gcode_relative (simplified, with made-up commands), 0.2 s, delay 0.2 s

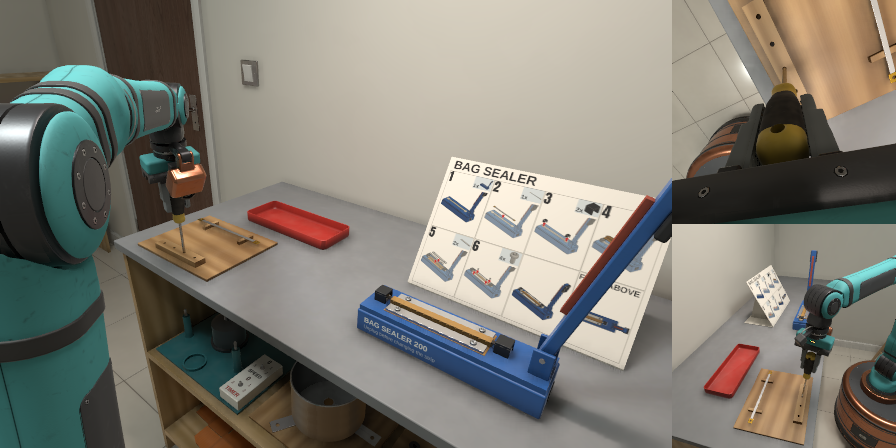R 638 355 158, 10 11 -99, 87 -49 4, 31. Base. Camera -42 -281 518, 85 32 -42, 36 -93 2

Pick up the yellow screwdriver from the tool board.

G91 G1 X-1.1 Y-0.9 Z31.2 A0.0 B0.0 C0.0 S0.4
